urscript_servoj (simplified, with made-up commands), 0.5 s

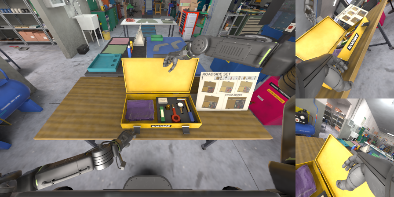R joints 112 38 -114 81 118 -36 8, 639 -113 1125, 0 31 -95, 87 47 15, 36, tips 13 15 104, 18 64 106, 4 64 105, -10 64 102, -23 66 91. L joints 10 54 -63 138 -7 -55 51, 334 93 844, 21 -10 -97, -82 52 -23, 34, tips 13 -16 105, 18 -63 105, 3 -63 105, -11 -63 102, -23 -65 92. Torso joints 752. Base. Head 0 48. Camera 133 0 1421, 67 0 -74, 0 -100 0
right: servoj([1.9609, 0.6718, -1.9897, 1.4153, 2.0661, -0.6254, 0.1457])
right: rq_move(141)
right: set_thumb([0.013, 0.015, 0.104])
right: set_index([0.018, 0.064, 0.106])
right: set_middle([0.004, 0.064, 0.105])
right: set_ring([-0.010, 0.064, 0.102])
right: set_little([-0.023, 0.066, 0.091])
left: servoj([0.1694, 0.9456, -1.0921, 2.4115, -0.1240, -0.9604, 0.8944])
left: rq_move(147)
left: set_thumb([0.013, -0.016, 0.105])
left: set_index([0.018, -0.063, 0.105])
left: set_middle([0.003, -0.063, 0.105])
left: set_ring([-0.011, -0.063, 0.102])
left: set_little([-0.023, -0.065, 0.092])
set_torso([0.752])
set_base([0.000, 0.000, 0.0000])
set_head([-0.0011, 0.8300])

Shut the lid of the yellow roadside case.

right: servoj([1.9194, 0.2973, -2.0496, 0.7951, 2.1270, -0.6028, 0.6199])
right: set_index([0.018, 0.064, 0.105])
right: set_middle([0.003, 0.063, 0.105])
right: set_little([-0.023, 0.066, 0.092])
left: servoj([-0.1945, 0.8208, -1.0978, 2.3271, -0.7152, -0.9940, 1.1952])
left: set_index([0.018, -0.064, 0.105])
left: set_little([-0.023, -0.064, 0.092])
set_base([0.000, 0.000, 0.0001])
